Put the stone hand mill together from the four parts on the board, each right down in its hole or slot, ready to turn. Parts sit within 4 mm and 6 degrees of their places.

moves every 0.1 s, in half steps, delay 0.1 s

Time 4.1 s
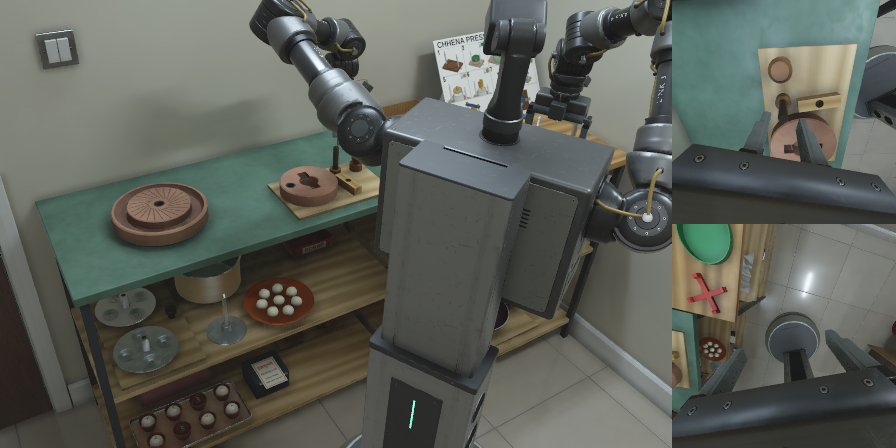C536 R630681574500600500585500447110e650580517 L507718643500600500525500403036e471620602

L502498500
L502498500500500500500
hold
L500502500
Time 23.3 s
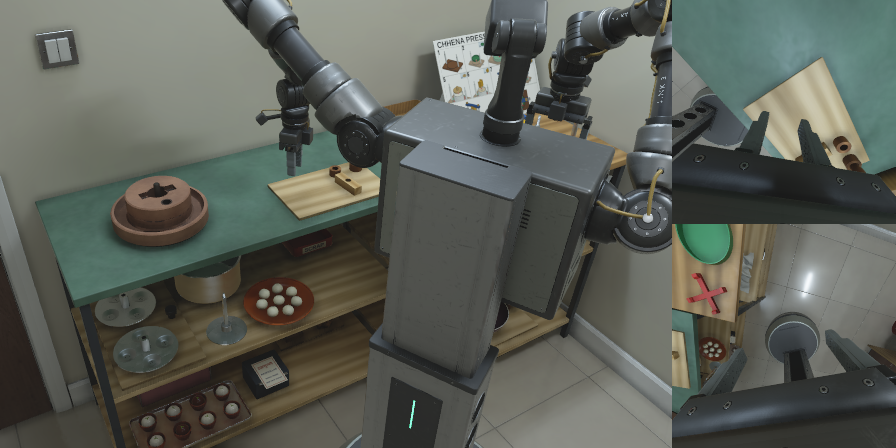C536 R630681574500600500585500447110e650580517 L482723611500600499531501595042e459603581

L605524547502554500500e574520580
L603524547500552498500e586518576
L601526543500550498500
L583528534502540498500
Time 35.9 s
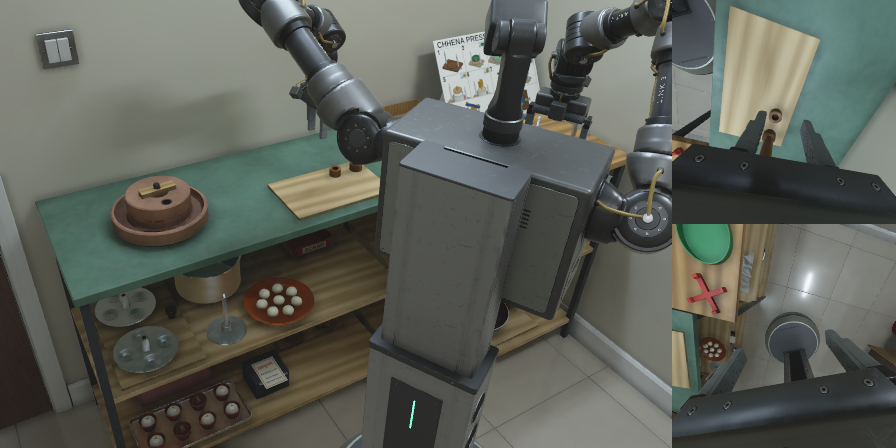C536 R630681574500600500585500447110e650580517 L496709638499600499443500582048e467605591

L605504555
L599508552
L583512542
L561514532
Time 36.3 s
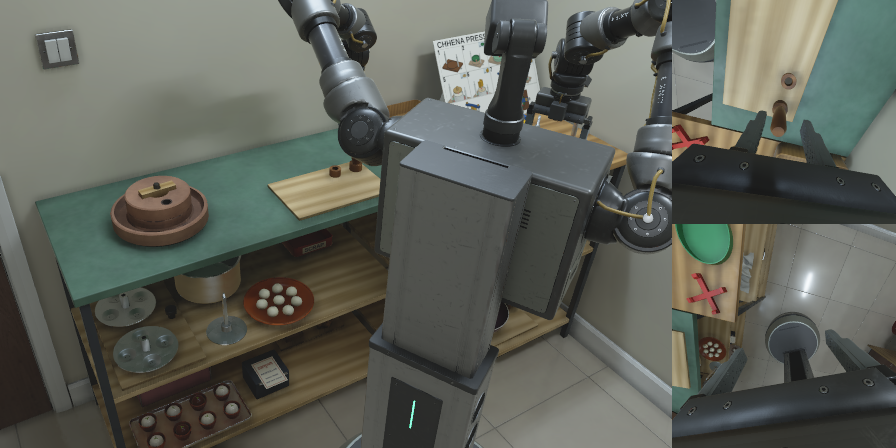C536 R630681574500600500585500447110e650580517 L517710649500600500444500583048e485605603

L532508517
hold
hold
hold
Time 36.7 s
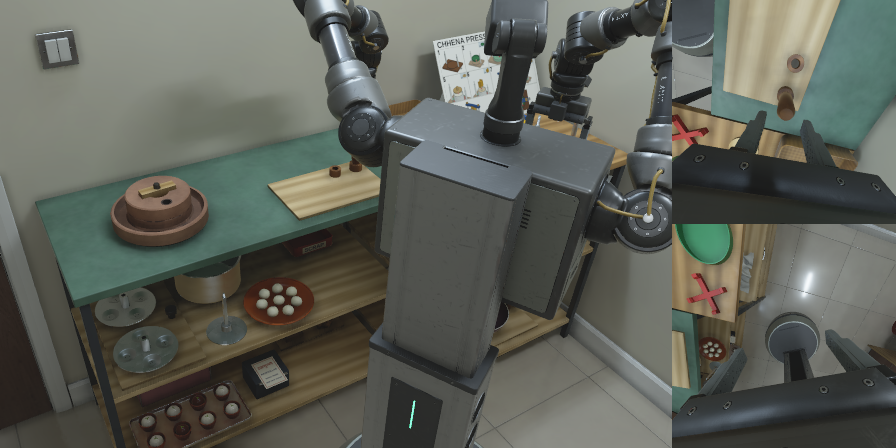C536 R630681574500600500585500447110e650580517 L523712652500600500444500583048e493607607

hold
hold
L498516500
L494534498
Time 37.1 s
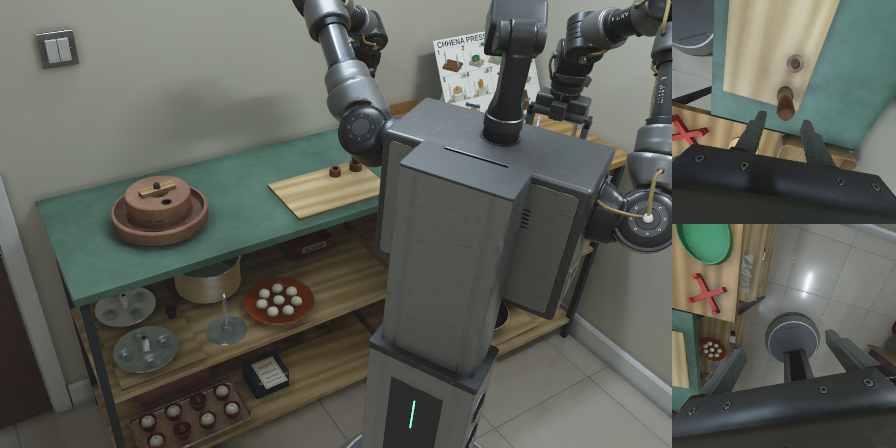C536 R630681574500600500585500447110e650580517 L523713652500600500444500583048e493607607

L494550498
L498552500
L500548500
L500538500500500500500
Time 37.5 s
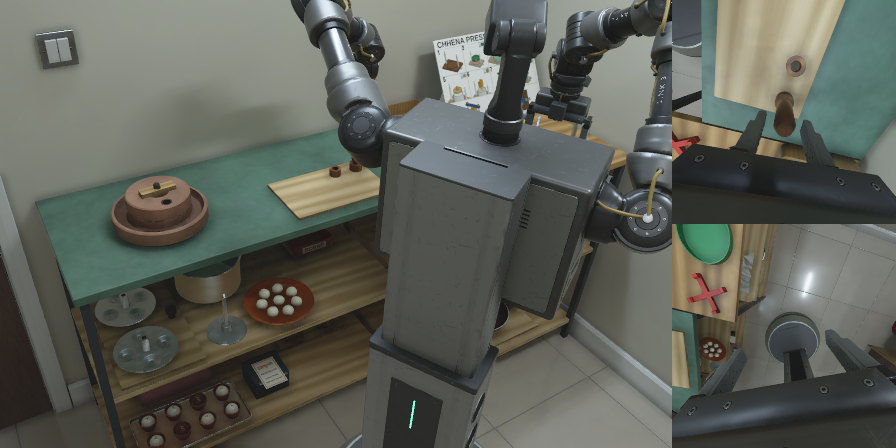C536 R630681574500600500585500447110e650580517 L522722652500600500444500583048e493612610

L500522500
hold
hold
L500498498500500500467
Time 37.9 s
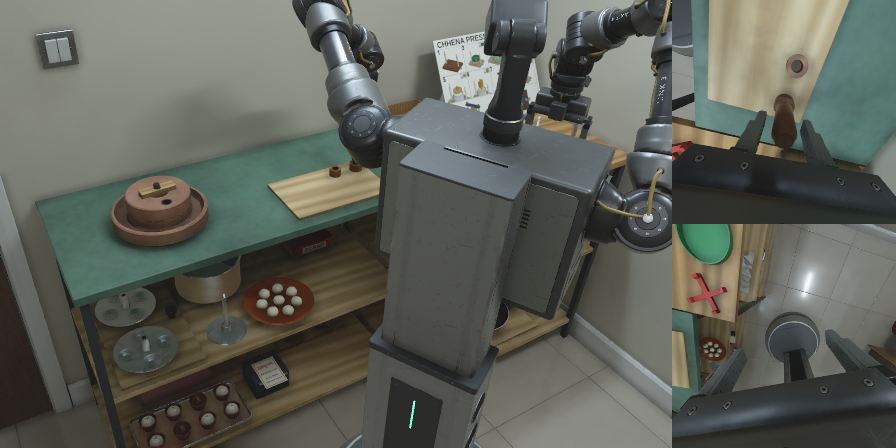C536 R630681574500600500585500447110e650580517 L522726652500600500444500583048e494615611

hold
hold
hold
hold
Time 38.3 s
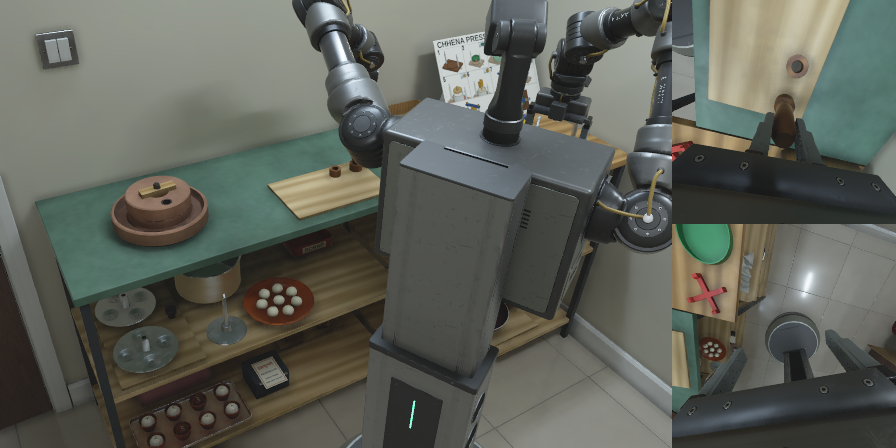C536 R630681574500600500585500447110e650580517 L522726652500600500444500583028e494615611

hold
L500472500
L498444500
L494416494
L482406486
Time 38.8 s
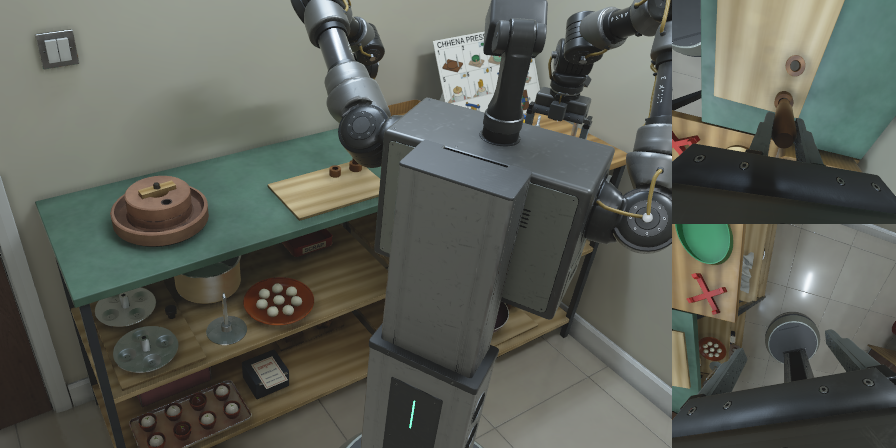C536 R630681574500600500585500447110e650580517 L521718652500600500444500583028e493612609

L457416469
L431442454
L411468444
L405486440
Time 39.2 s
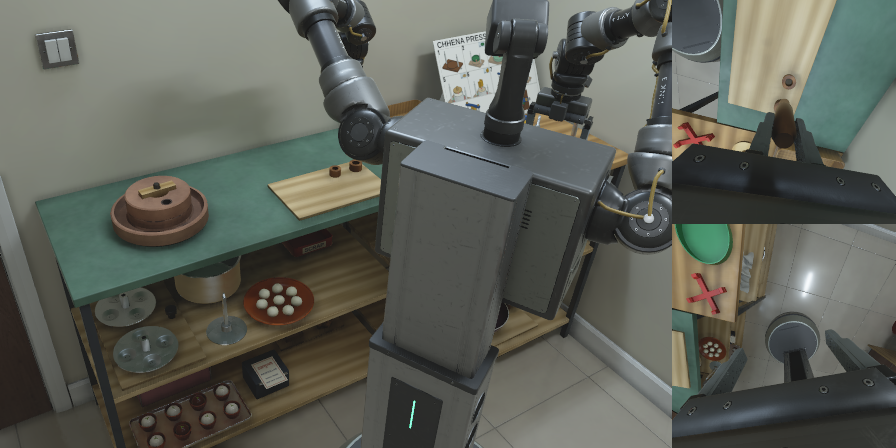C536 R630681574500600500585500447110e650580517 L512703645500600500444500583028e484602599

L406496438
L408500438
L408500438
L406500436
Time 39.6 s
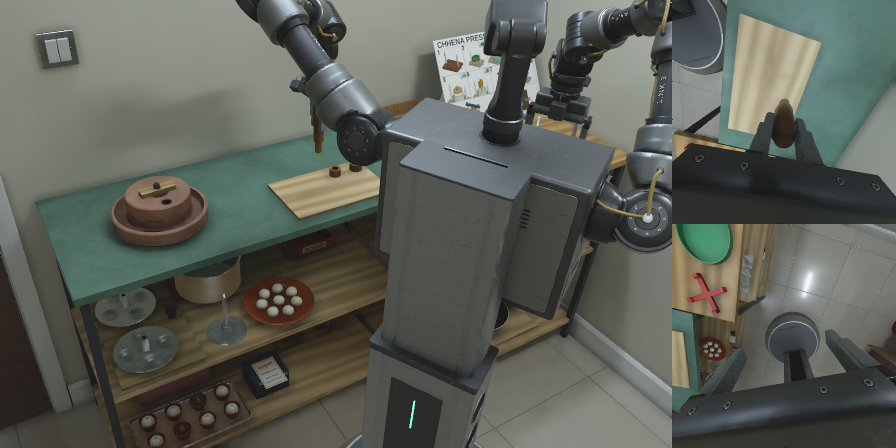C536 R630681574500600500585500447110e650580517 L492702632501600500444500583028e465602586

L406500436
L406500438
L406500438
L404498438
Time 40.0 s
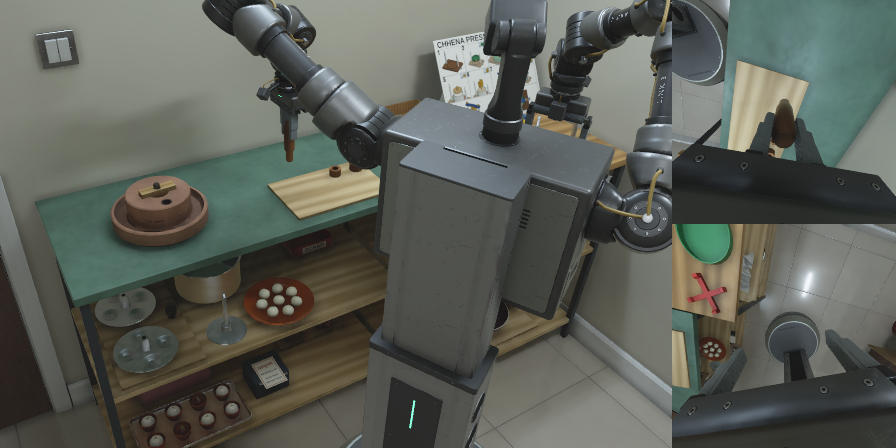C536 R630681574500600500585500447110e650580517 L470702618501600500444500583028e449602566

L406498438
L406498438
L406498436
L406498438
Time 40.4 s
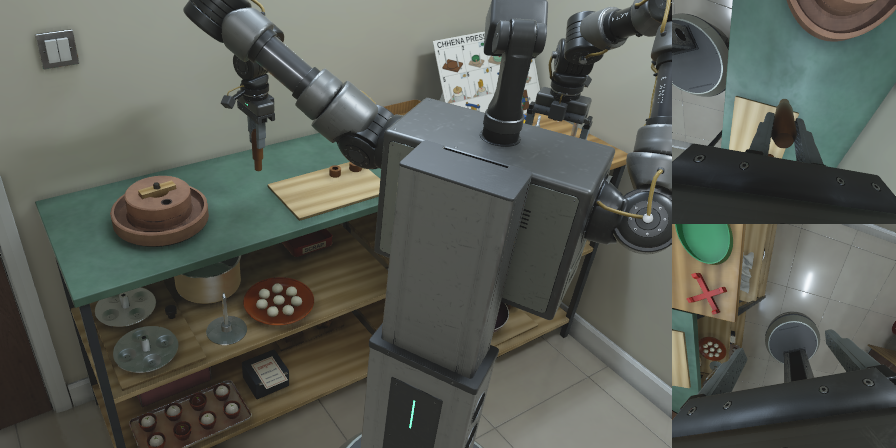C536 R630681574500600500585500447110e650580517 L453702606501600500444500583028e446600555

L408498438
L408498438
L407498440
L405498440
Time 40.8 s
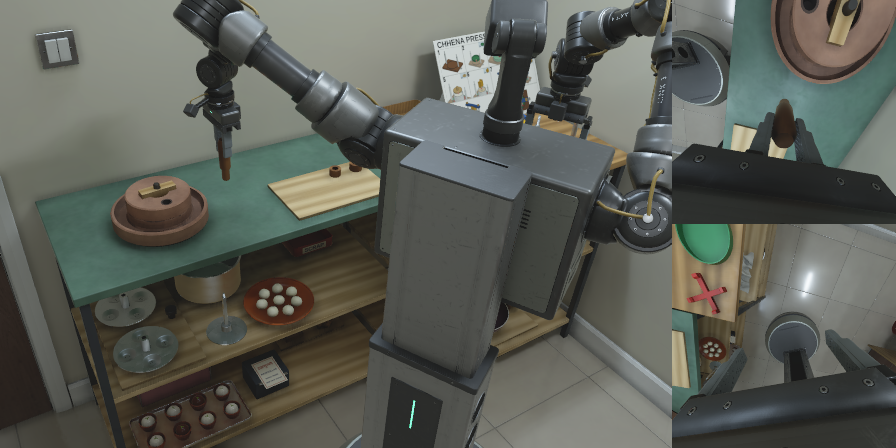C536 R630681574500600500585500447110e650580517 L434702593501600500444500583028e444598542

L406500438
L408500438
L411502442
L423502448
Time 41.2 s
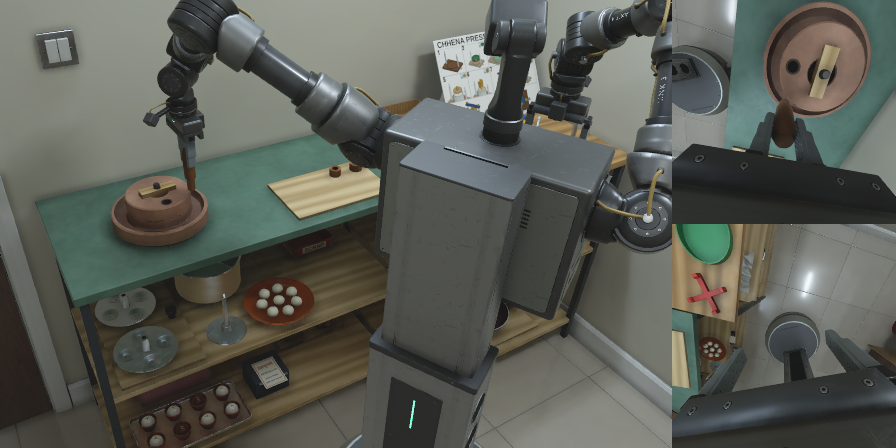C536 R630681574500600500585500447110e650580517 L413702579501600500444500583028e442599533

L441506461
L461510475
L480508488
L494502496
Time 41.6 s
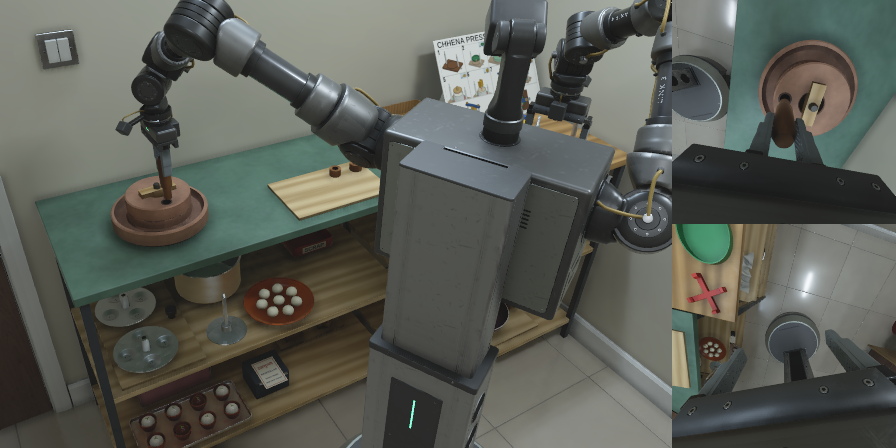C536 R630681574500600500585500447110e650580517 L403704573501600500444500583028e441601532

hold
hold
L500500498
L496504498
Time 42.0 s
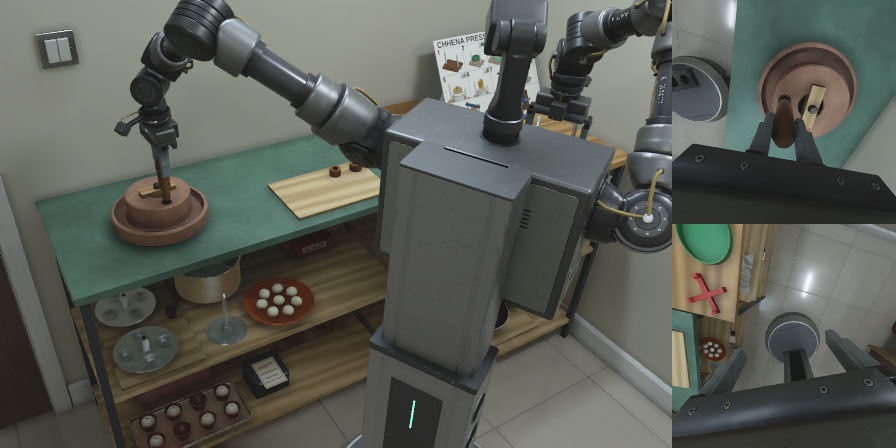C536 R630681574500600500585500447110e650580517 L403704573500600500444500583028e441601532

L492506496
L494508498
L496510498
L500510500
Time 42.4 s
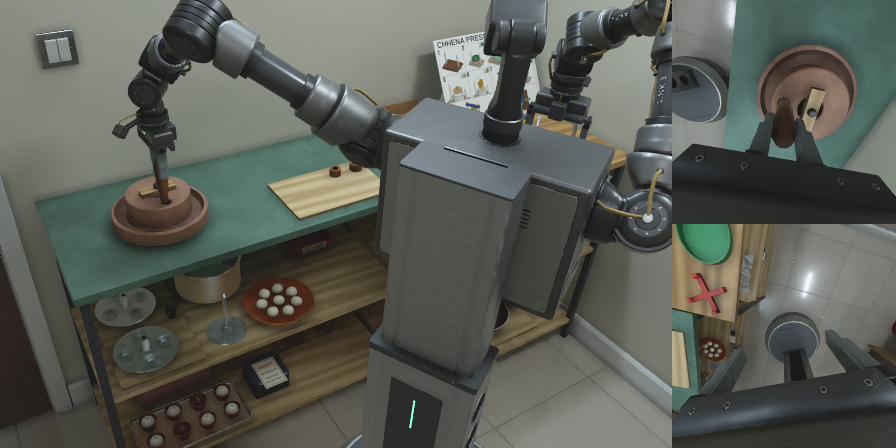C536 R630681574500600500585500447110e650580517 L402706573500600500444500583028e440602532

L502510500
L502514500
L500500500
hold
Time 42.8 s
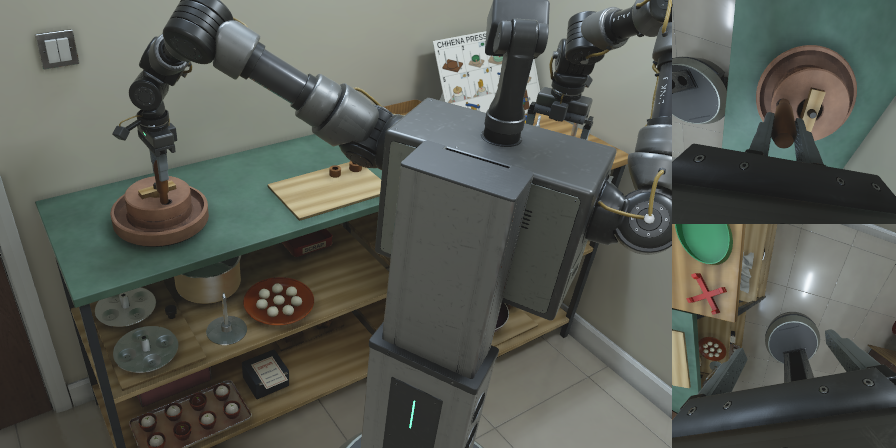C536 R630681574500600500585500447110e650580517 L402706572499600500444499583028e440603532

hold
hold
hold
hold
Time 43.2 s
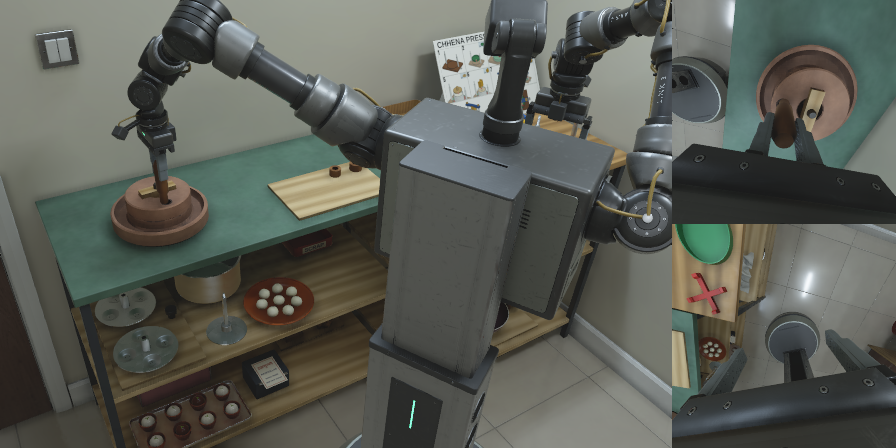C536 R630681574500600500585500447110e650580517 L402706573500600500444500583028e440603532

L502500500
L506502502
L510502504
L510502504
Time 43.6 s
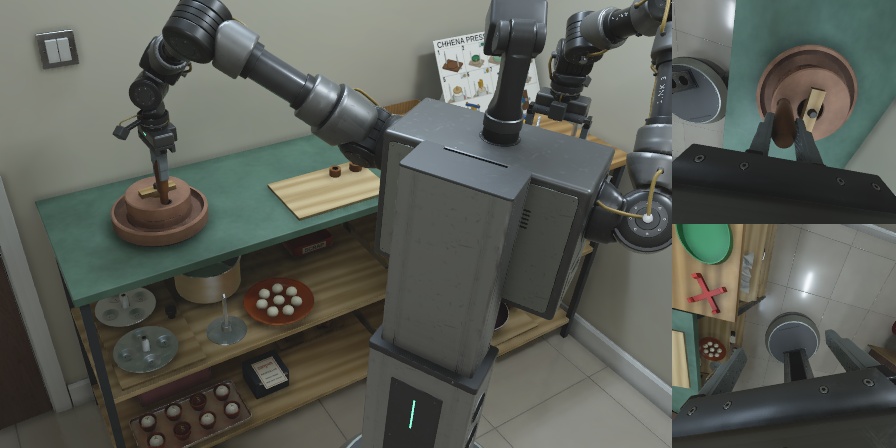C536 R630681574500600500585500447110e650580517 L402706573500600500444500583028e440602532

L504502502
hold
L498500498
L498504498
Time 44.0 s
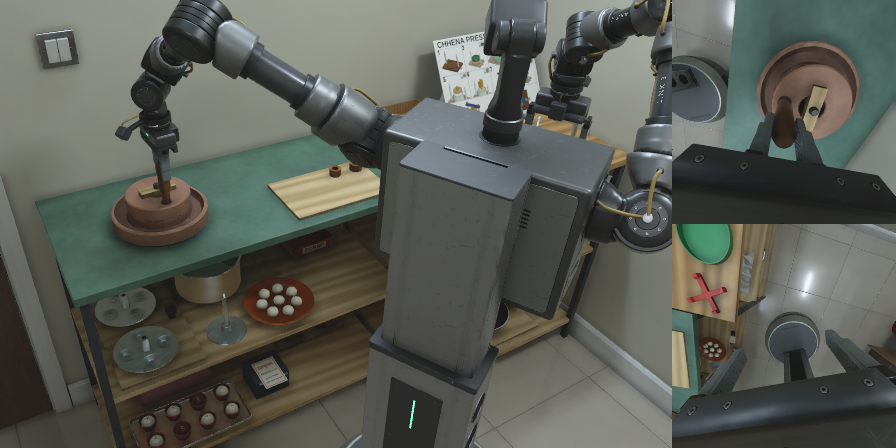C536 R630681574500600500585500447110e650580517 L403707573500600500444500583028e440602532

L500508500
L500510500
L500512500
L500512500
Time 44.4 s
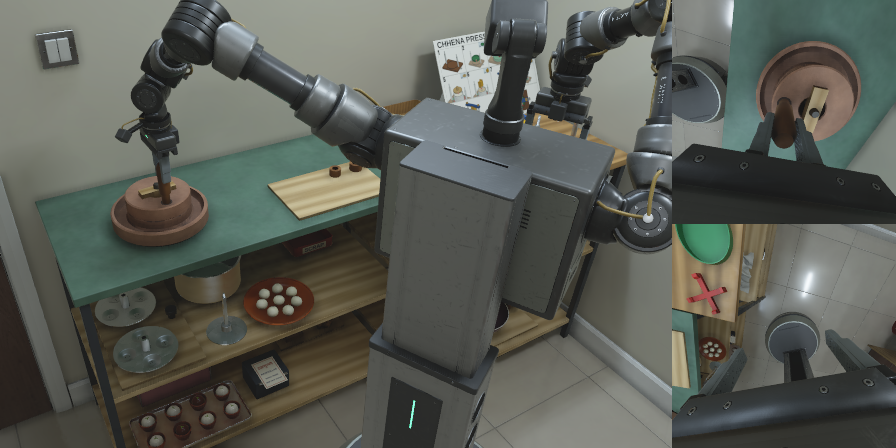C536 R630681574500600500585500447110e650580517 L403708573500600500444500583028e439603532

L500510500
L500510498
L500510498
L500512500
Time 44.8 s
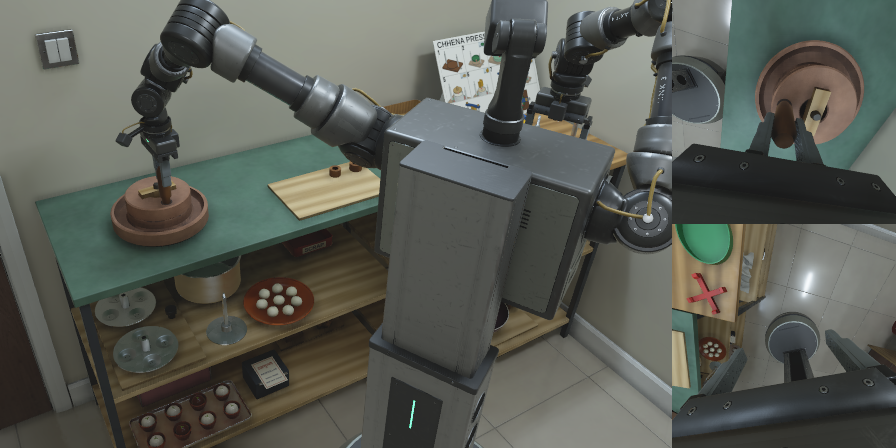C536 R630681574500600500585500447110e650580517 L403711573500600500444500583028e439605533

L500512500
L500508500
hold
hold
L502502500500500500518
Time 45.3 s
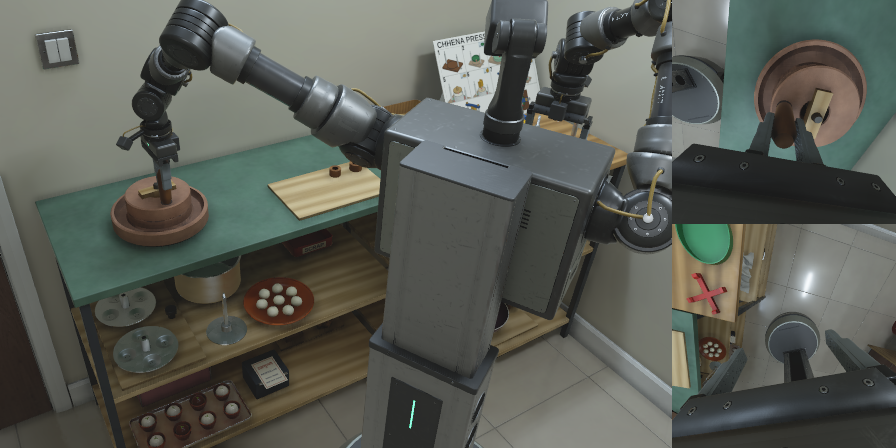C536 R630681574500600500585500447110e650580517 L403713573500600500444500583028e438606533

hold
hold
hold
hold
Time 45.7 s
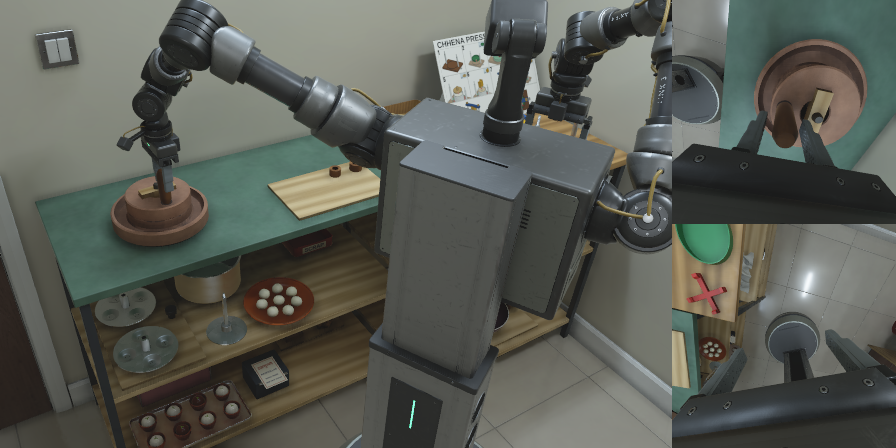C536 R630681574500600500585500447110e650580517 L403713573500600500444500583046e438606533

hold
hold
hold
L500476500
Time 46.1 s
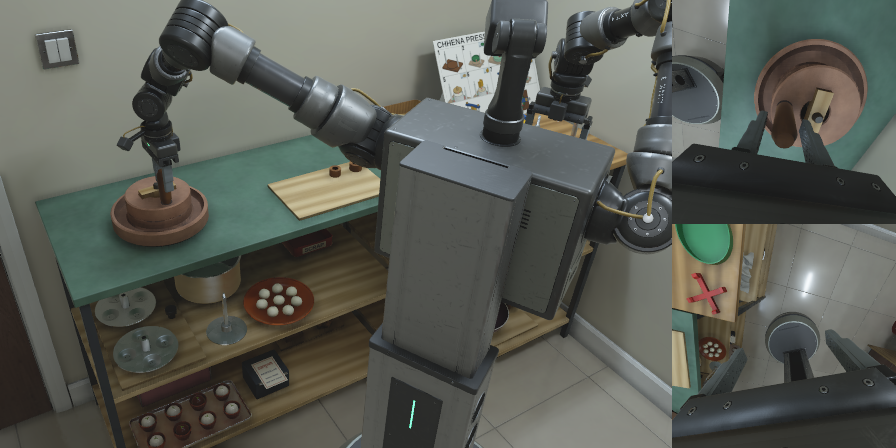C536 R630681574500600500585500447110e650580517 L403713573500600500444500583046e438606533

L500448500
L502422498
L510412494
L534426485
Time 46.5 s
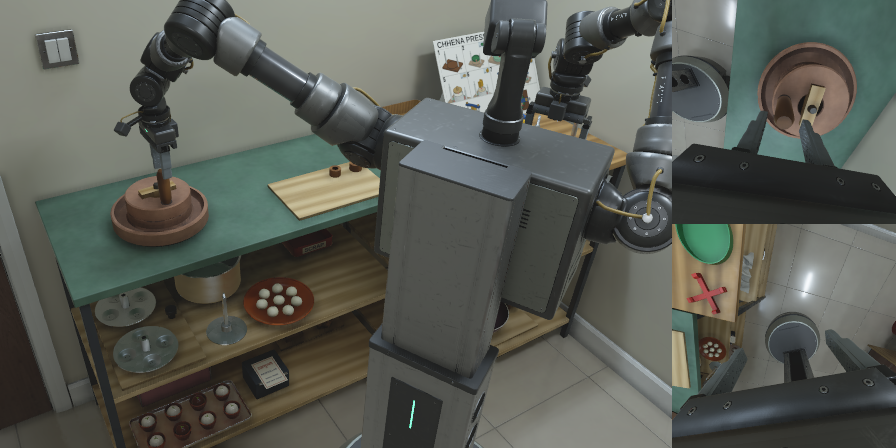C536 R630681574500600500585500447110e650580517 L403702573500600500444500583046e441600532

L559450477e531458453
L563476476500500500500e515482444
L553490479e480536423
L532498487e462562431
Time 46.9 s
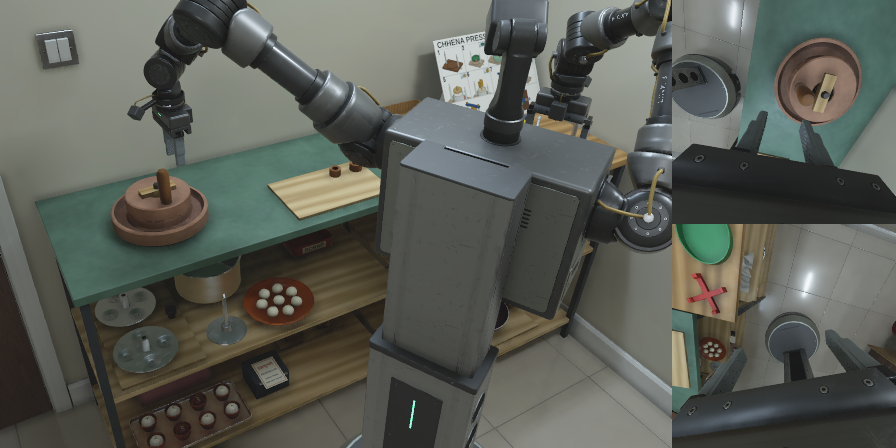C536 R630681574500600500585500447110e650580517 L415692569499600500444500583046e446595519

L514500494e473546461
hold
hold
hold
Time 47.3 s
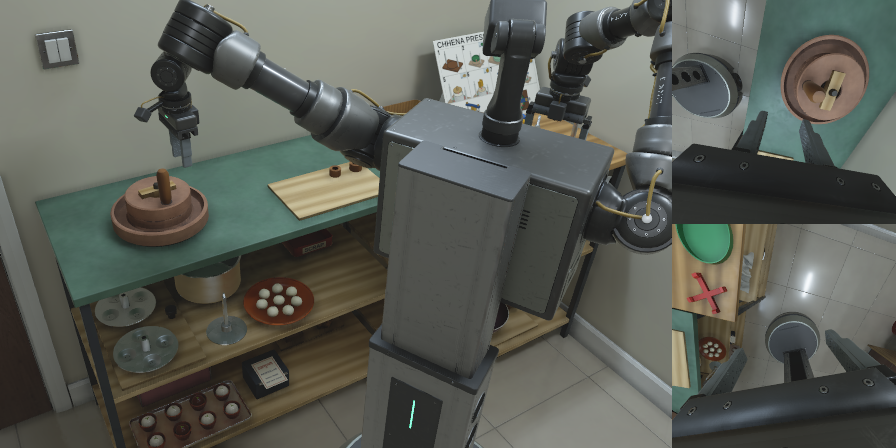C536 R630681574500600500585500447110e650580517 L417692568500600500444500583046e443600514

hold
L498500498
hold
hold
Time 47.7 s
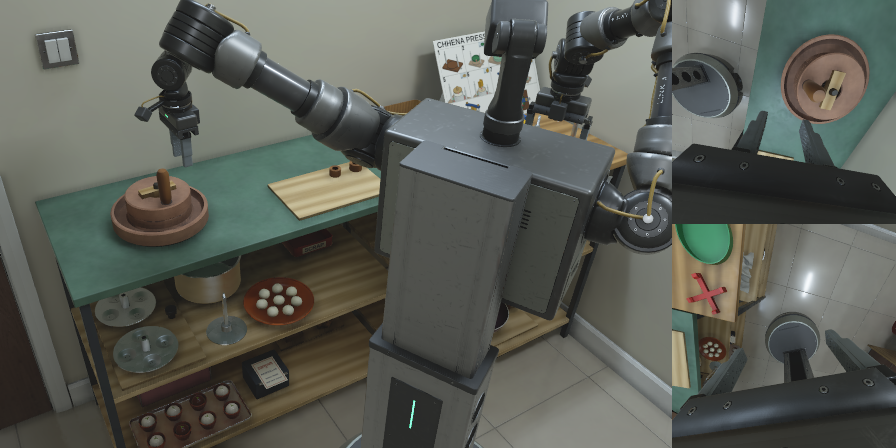C536 R630681574500600500585500447110e650580517 L417692568500600500444500583046e443600515

hold
L500500498
L500500498
hold
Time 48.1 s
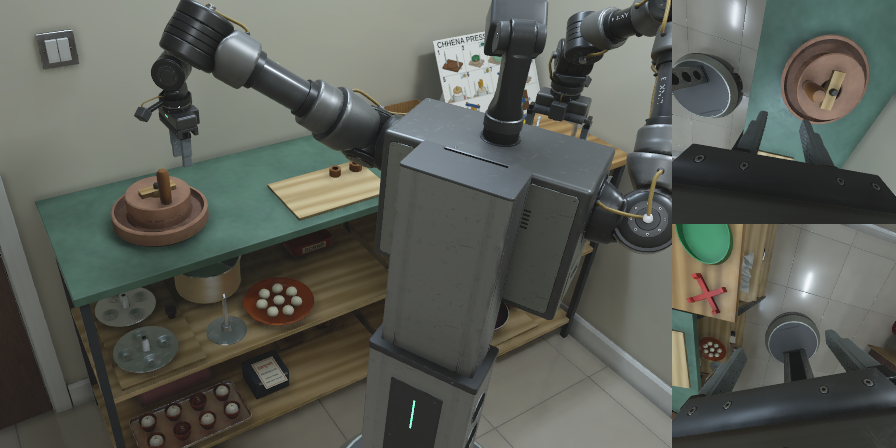C536 R630681574500600500585500447110e650580517 L417692568500600500444500583046e442600514

hold
hold
hold
hold
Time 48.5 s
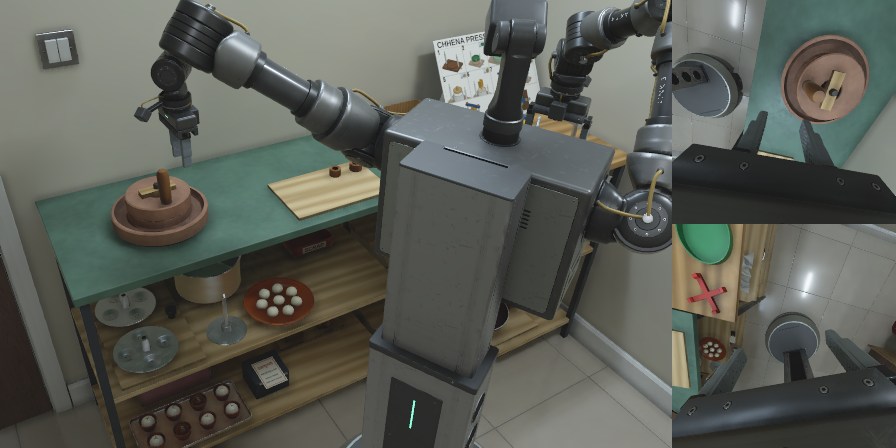C536 R630681574500600500585500447110e650580517 L417692568500600500444500583046e442600514

hold
hold
hold
hold
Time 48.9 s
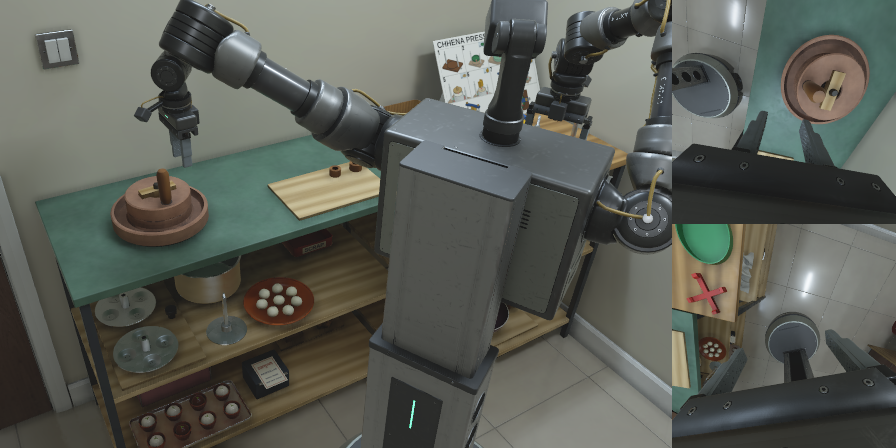C536 R630681574500600500585500447110e650580517 L417692568500600500444500583046e442600514

done
